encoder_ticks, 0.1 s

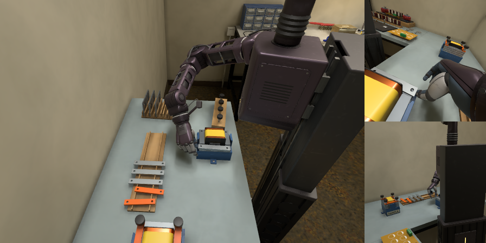R joints 67 24 -102 112 101 -49 -22, 240 67 73, -42 -9 -90, -27 96 3, 16, tips 12 19 105, 12 60 105, 5 36 62, -8 34 56, -18 33 50. Torso joints 744. Base. Camera 115 569 662, 26 -71 -66, -94 -35 1
2814,2319,890,3323,3196,1486,1800,16,12,19,105,12,60,105,5,36,62,-8,34,56,-18,33,50,744,0,0,2048

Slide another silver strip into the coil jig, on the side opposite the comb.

2813,2320,887,3332,3189,1489,1808,16,12,19,105,12,59,105,5,36,62,-8,34,55,-18,33,49,744,0,0,2048
